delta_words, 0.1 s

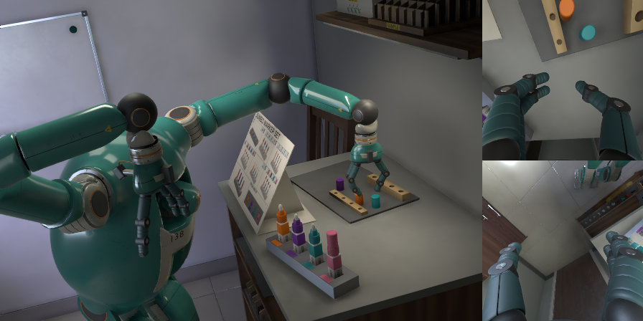R -222 487 920, 0 100 0, 38 0 93, 126, tips 0 -75 146, 12 74 147, -12 74 147. L 272 717 1437, -2 100 0, 100 2 6, 40, tips 0 29 145, 12 -28 146, -12 -28 146. Base. Camera 832, -5 37 93, 99 14 0

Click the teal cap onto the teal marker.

R right 0 L right 22 down 14 away 44 ccw 9 close 1t500500500i500501500m500500500 B500500500
